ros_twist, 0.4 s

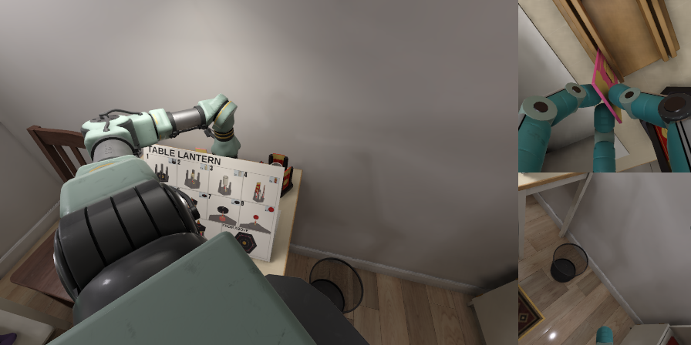R 380 -261 418, 34 78 -52, 92 -39 2, 142, tips 0 -82 147, 71 41 147, -71 41 147. L 341 587 108, 0 0 -100, 78 63 0, 7, tips 0 13 146, 9 -6 147, -10 -6 147. Base. Head 52 47. Camera 72 64 714, 41 54 -73, 79 -61 0

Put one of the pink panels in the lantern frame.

right_twist: {linear: {x: 0.000, y: 0.000, z: 0.000}, angular: {x: 0.00, y: 0.00, z: 0.00}}
right_gripper: {position: 0.142}
right_thumb: {thumb_x: 0.000, thumb_y: 0.000, thumb_z: 0.000}
right_index: {index_x: 0.000, index_y: 0.000, index_z: 0.000}
right_middle: {middle_x: 0.000, middle_y: 0.000, middle_z: 0.000}
left_twist: {linear: {x: 0.000, y: -0.002, z: 0.072}, angular: {x: 0.00, y: 0.00, z: 0.00}}
left_gripper: {position: 0.000}
left_thumb: {thumb_x: 0.000, thumb_y: -0.029, thumb_z: -0.012}
left_index: {index_x: -0.037, index_y: 0.021, index_z: -0.023}
left_middle: {middle_x: 0.035, middle_y: 0.022, middle_z: -0.023}
cmd_vel: {linear: {x: 0.000, y: 0.000}, angular: {z: 0.000}}
head: {pan: 0.00, tilt: 0.00}
